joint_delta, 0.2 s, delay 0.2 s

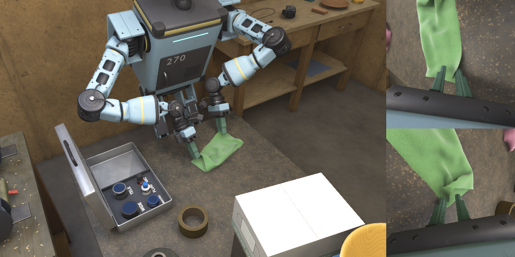R joints 89 49 -97 125 27 -67 -2, 468 -166 28, 56 14 -82, 82 1 57, 22. L joints 118 6 -130 123 -146 72 46, 402 14 27, 57 -14 -81, -82 0 -57, 22. Torso joints 438. Base. Camera 1238 -627 930, -66 39 -65, 51 86 0

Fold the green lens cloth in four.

R499501500505498496502500 L500498502503502504501500 B500500500
